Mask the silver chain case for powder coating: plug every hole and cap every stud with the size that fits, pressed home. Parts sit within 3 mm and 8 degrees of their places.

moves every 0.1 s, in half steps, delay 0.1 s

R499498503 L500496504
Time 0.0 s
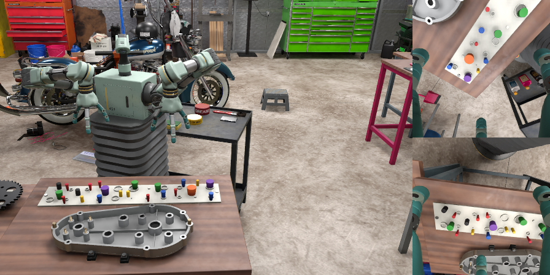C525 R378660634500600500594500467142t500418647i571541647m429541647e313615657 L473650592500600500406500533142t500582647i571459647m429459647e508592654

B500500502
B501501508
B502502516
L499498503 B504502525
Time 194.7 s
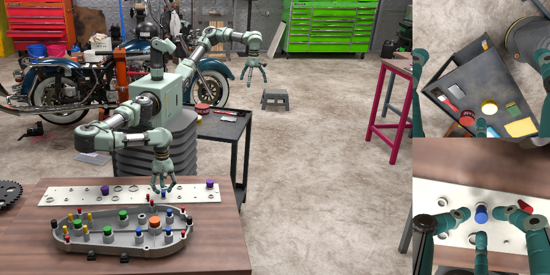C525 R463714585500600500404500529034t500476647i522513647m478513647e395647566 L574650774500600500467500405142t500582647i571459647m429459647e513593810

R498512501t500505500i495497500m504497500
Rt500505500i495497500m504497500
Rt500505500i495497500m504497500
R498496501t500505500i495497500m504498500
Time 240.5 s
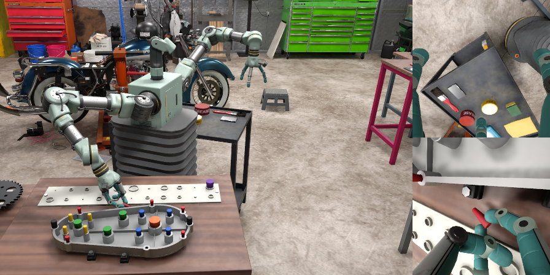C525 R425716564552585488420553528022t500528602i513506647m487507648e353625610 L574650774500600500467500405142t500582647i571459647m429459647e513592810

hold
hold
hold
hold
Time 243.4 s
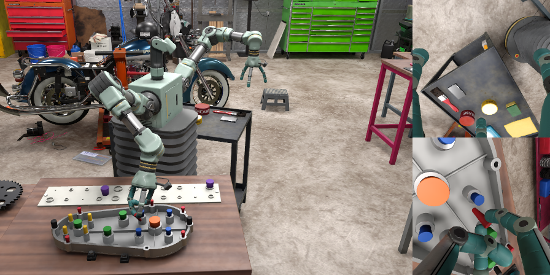C525 R450696517481587455429456445022t500528603i513506647m487507648e416599574 L574650774500600500467500405142t500582647i571459647m429459647e513592810

R535510438484470532500
R535516438484470532500
R532522443482470532500
R525528457481470530500
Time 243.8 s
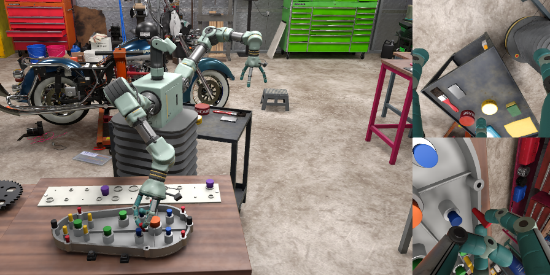C525 R456698506474578443449439439022t500528602i513506647m487507648e430603570 L574650774500600500467500405142t500582647i571459647m429459647e513592810

R517530472483472528500
R508528486488480519500
R500522496
hold
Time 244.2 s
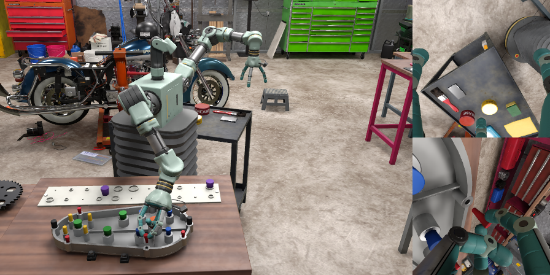C525 R460703499471567432471426439022t500528603i513506647m487507648e442609568 L574650774500600500467500405142t500582647i571459647m429459647e513592810

hold
hold
hold
R499498503
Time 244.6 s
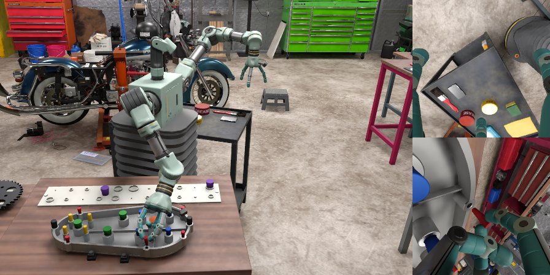C525 R460705499471566431473425439022t500528602i513506647m487507648e442610567 L574650774500600500467500405142t500582647i571459647m429459647e513592810

hold
R499502503
R499508503
R497514503
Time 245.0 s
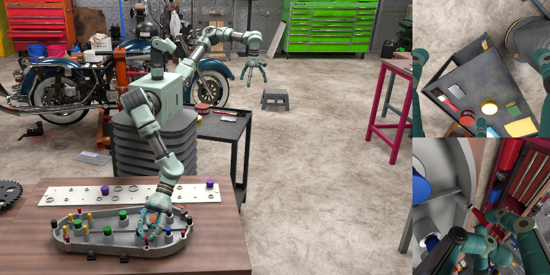C525 R460705499471566431473425439022t500528603i513506647m487507648e442610567 L574650774500600500467500405142t500582647i571459647m429459647e513592810

R496516501
R496512501
hold
hold
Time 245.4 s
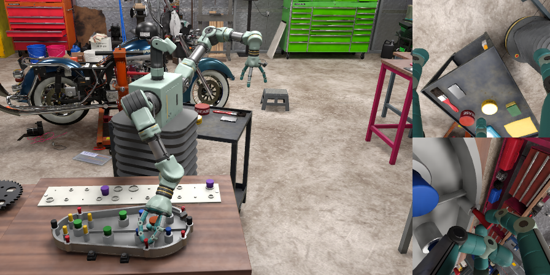C525 R460708499471566431473425439022t500528602i513507647m487507648e443612566 L574650774500600500467500405142t500582647i571459647m429459647e513592810

Rt500501500
hold
Rt500500499
Rm502499500
Ri498499500
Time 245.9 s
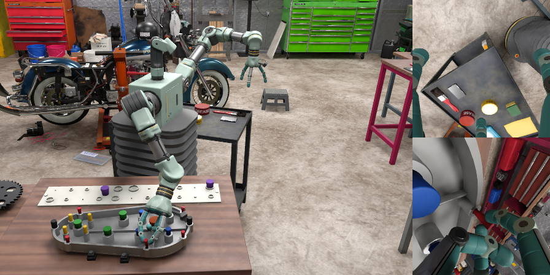C525 R460708499471566431473425439022t500528602i513507647m487507648e443612566 L574650774500600500467500405142t500582647i571459647m429459647e513592810

R497496503
hold
Rt500500501
hold
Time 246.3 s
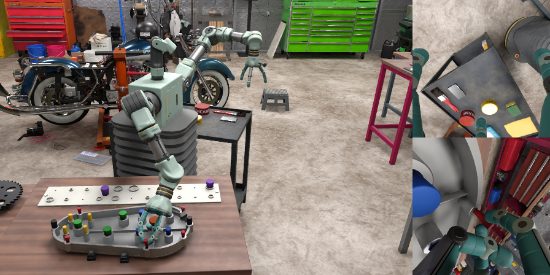C525 R460708499471566431473425439021t500528602i513507648m488507649e443612566 L574650774500600500467500405142t500582647i571459647m429459647e513592810

Rt500500499
Rt500500499i498499500
Rm502499500
R498494501
R498492501
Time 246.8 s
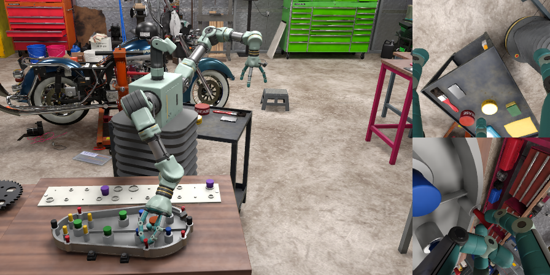C525 R460708499471566431473425439021t500528601i512506648m488507649e443612566 L574650774500600500467500405142t500582647i571459647m429459647e513592810

R496492500
hold
hold
hold
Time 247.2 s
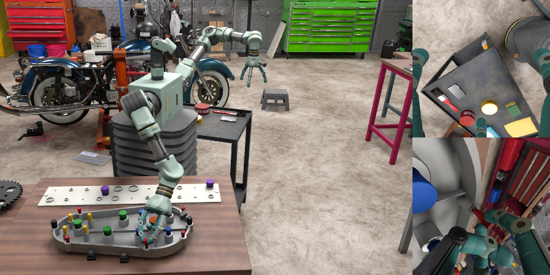C525 R459707499471566431473425439021t500528601i512506648m488506649e443612567 L574650774500600500467500405142t500582647i571459647m429459647e513592810

hold
R499498503496500501500
R501500504492500503500
R502502506491500503500
R500504506491500503500
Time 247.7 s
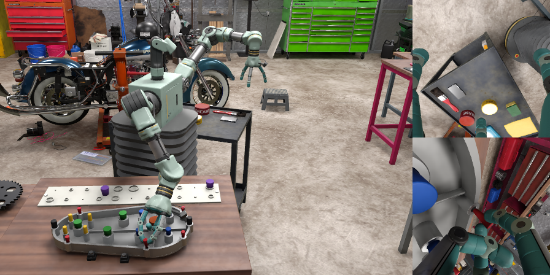C525 R459707499471565430473424441021t500528601i512506648m488506649e444612567 L574650774500600500467500405142t500582647i571459647m429459647e513592810

R500504504
R497504503
R496502501
hold
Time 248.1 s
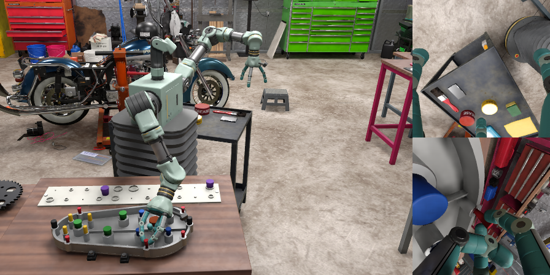C525 R460708499470562427475421444021t500528601i512506648m488506649e446613566 L574650774500600500467500405142t500582647i571459647m429459647e513592810

hold
hold
R499500503
R499504503
R499506503
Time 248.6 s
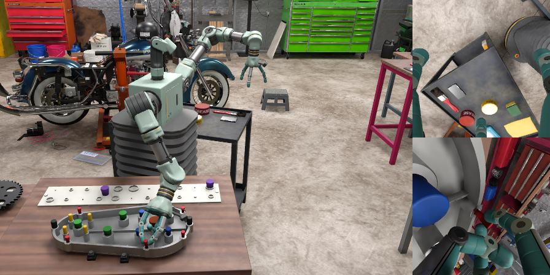C525 R460709499470562427475421444021t500528601i512506648m488506649e446614566 L574650774500600500467500405142t500582647i571459647m429459647e513592810

R498506501
hold
hold
hold
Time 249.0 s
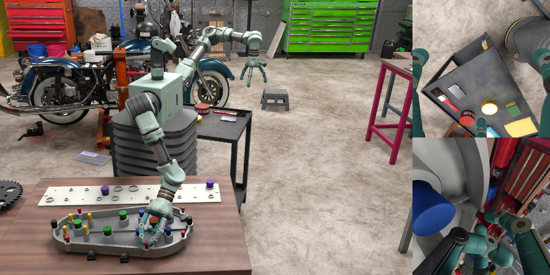C525 R460710499470562427475421444021t500528601i512506648m488506649e447615566 L574650774500600500467500405142t500582647i571459647m429459647e513592810

Ri502501500m498501500
Rt500500499
hold
Ri502501500m498501500
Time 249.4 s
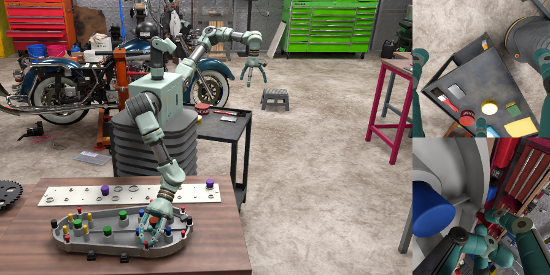C525 R460710499470562427475421444023t500528601i514506648m487507649e447615566 L574650774500600500467500405142t500582647i571459647m429459647e513592810

Ri502502500m498502500
Rt500500502
Ri502502500m498502500
Ri502502500
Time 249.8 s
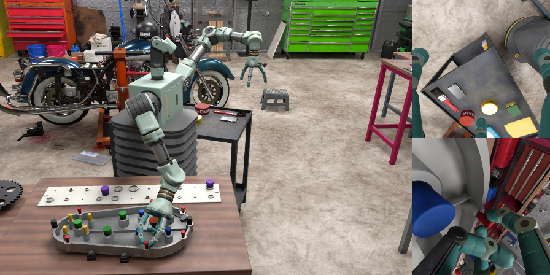C525 R460710499470562427475421444026t500528601i516508648m485509649e446615566 L574650774500600500467500405142t500582647i571459647m429459647e513592810

Rm498501500
Rt500500499i502502500m498501500
Rm498501500
Ri502501500m498501500
Rt500500501m498501500
hold
R499492503m498501500
R499486503i500500499
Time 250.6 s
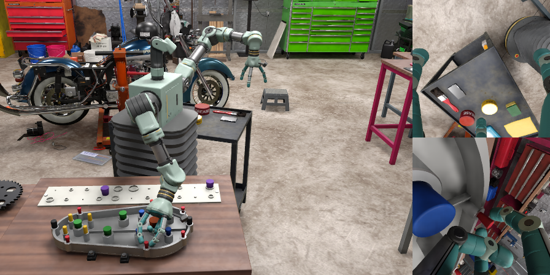C525 R460710499470562427475421444032t500528602i519511648m481511649e446615566 L574650774500600500467500405142t500582647i571459647m429459647e513592810

R499474503t500500499
R496464501502502499500m500500499
R495462498512504493500i499500499
R494466496525508487500t500500501
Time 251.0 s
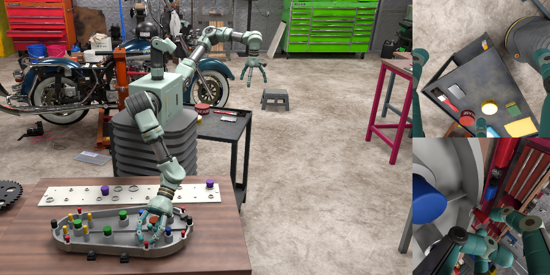C525 R460707499470562428474422444033t500528602i519511647m480512649e446612567 L574650774500600500467500405142t500582647i571459647m429459647e513592810

R495472493534510481500m501500499
R495476493537512478500
R495478493537512478500m501499499
R495480493537512478500t500500499m501499499
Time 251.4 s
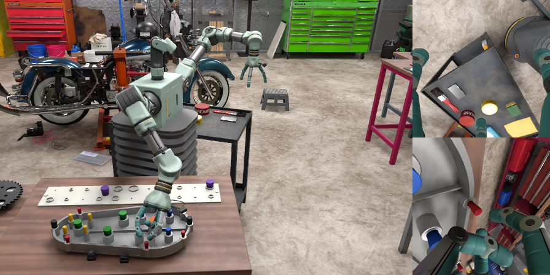C525 R459703498473576441464435433031t500528603i518511647m481511648e437609567 L574650774500600500467500405142t500582647i571459647m429459647e513592810

R495484493537512478500
R495486493537512478500
R495490493537512480500
R495492493539512479500t500500501
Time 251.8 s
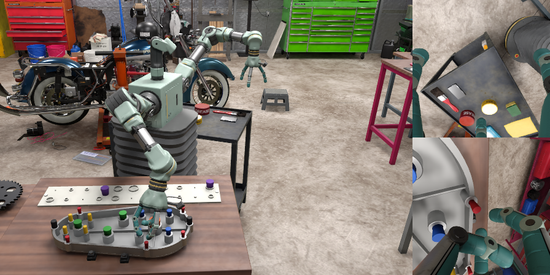C525 R459701497480590461451456424031t500528602i518511647m482510647e429612566 L574650774500600500467500405142t500582647i571459647m429459647e513592810

R493496494539512479500
R493496494537512478500
R493498494537510478500t500500499
R494500496535510479500
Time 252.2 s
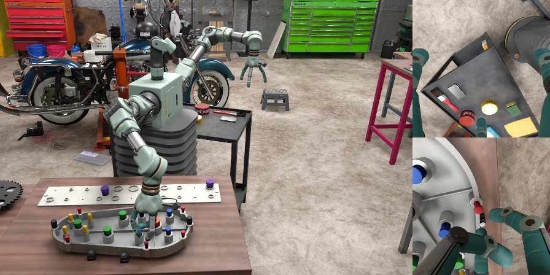C525 R459700496490598484441481421030t500528603i518511647m482510647e428620563 L574650774500600500467500405142t500582647i571459647m429459647e513592810

R495500498524506485500
R498498501t500500501
hold
hold
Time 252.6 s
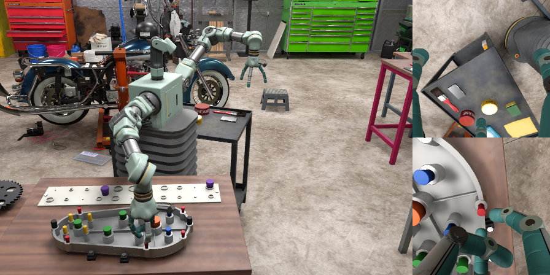C525 R459701496500600500437500422031t500528602i518511647m482510647e434629561 L574650773500600500467500405142t500582647i571459647m429459647e513592810

hold
Rt500500499
hold
R497496503
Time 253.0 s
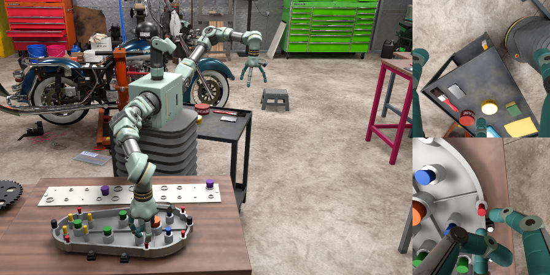C525 R459701496500600500437500422031t500528602i518511647m482510647e434629561 L574650774500600500467500405142t500582647i571459647m429459647e513592810

hold
R498494505t500500501
hold
hold
Rt500500499
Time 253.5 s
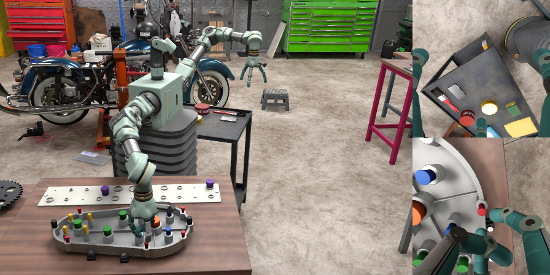C525 R458700496500600500437500422031t500528603i518511647m482510647e433628561 L574650774500600500467500405142t500582647i571459647m429459647e513592810

hold
Rt500471535i502501500m498501500
Rt500457542
Rt500455536
Rt500472514
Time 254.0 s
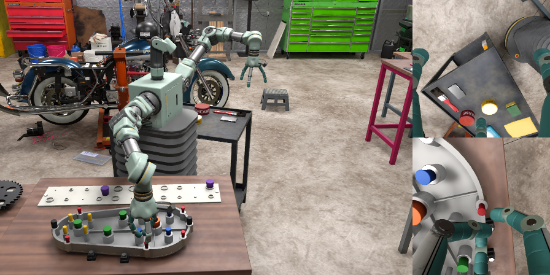C525 R459700496500600500437500422015t500498638i519511647m481511647e433628561 L574650774500600500467500405142t500582647i571459647m429459647e513592810

Rt500487504
Rt500495501
hold
Rt500498501
hold
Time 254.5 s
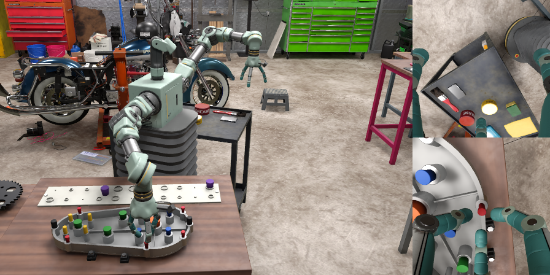C525 R459700496500600500437500422030t500477647i520512647m480511647e433628561 L574650774500600500467500405142t500582647i571459647m429459647e513592810

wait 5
R497512503
R497526503
R497534503
R499530503
R499522503
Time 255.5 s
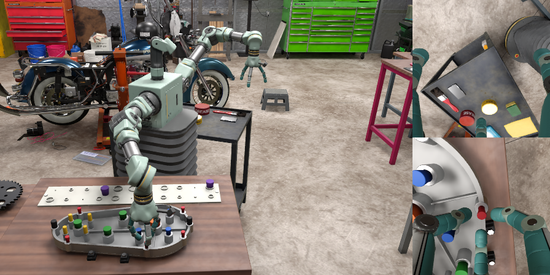C525 R458704496500600500437500422030t500477647i520512647m480511647e434630560 L574650774500600500467500405142t500582647i571459647m429459647e513592810

R497514503
hold
hold
hold
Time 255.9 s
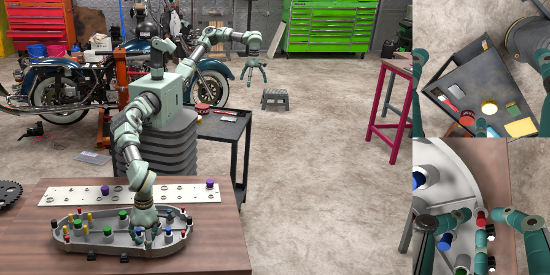C525 R458708496500600500437500422030t500477647i520512647m480511647e434632560 L574650774500600500467500405142t500582647i571459647m429459647e513592810

Rt500504500i496498500m504498500
Rt500505500i496497500
Rt500505500i496497500m505498500
Rt500505500i496497500m505497500
Rt500505500i495497500m505497500
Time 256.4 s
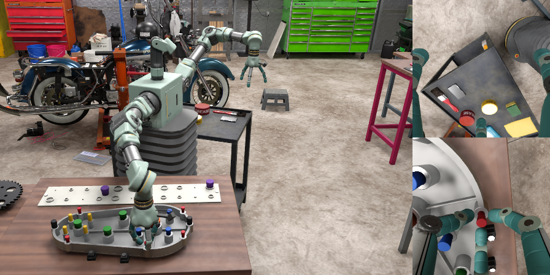C525 R458708496500600500437500422022t500481647i516509647m484510647e434632560 L574650774500600500467500405142t500582647i571459647m429459647e513592810

Rt500505500m505497500
Rt500505500i495497500m505497500
Rt500505500i495497500m505497500
Rt500502499i496498498m504498498
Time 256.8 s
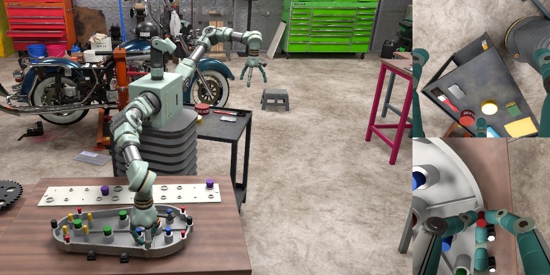C525 R458708496500600500437500422011t500486647i512507647m488507647e434632560 L574650774500600500467500405142t500582647i571459647m429459647e513592810

Rt500505497i492496495m508495495
Rt500506496i491495494m509495494
hold
hold
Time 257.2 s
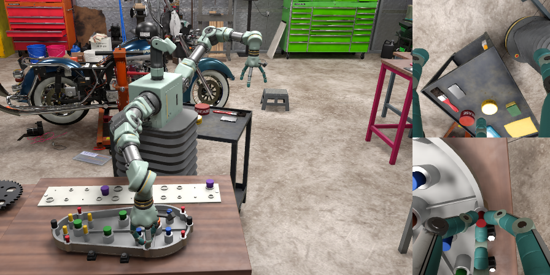C525 R458708496500600500437500422009t500487647i511506647m489506647e434632560 L574650774500600500467500405142t500582647i571459647m429459647e513592810

Ri492496496
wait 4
R500502504t500512494i485491490m516491490
R500510504t500520488i475486481m525485481
R500514504t500525484i470483475m530483474
